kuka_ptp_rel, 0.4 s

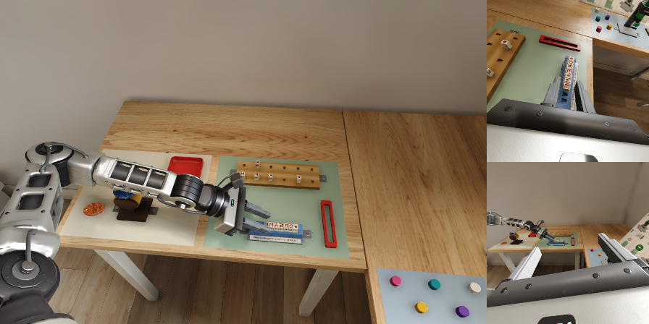R joints 5 25 54 141 -68 90 -29, 300 -252 289, 59 80 -7, 80 -57 18, 110. L joints 43 74 -63 119 -119 25 12, 474 211 54, 64 -52 -57, -63 -77 0, 28. Torso joints 323. Camera 259 -53 715, 33 53 -78, 83 -55 -3

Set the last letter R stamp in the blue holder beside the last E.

L: PTP_REL {A1 6.10, A2 -0.06, A3 0.26, A4 -10.20, A5 24.75, A6 2.80, A7 -23.29}
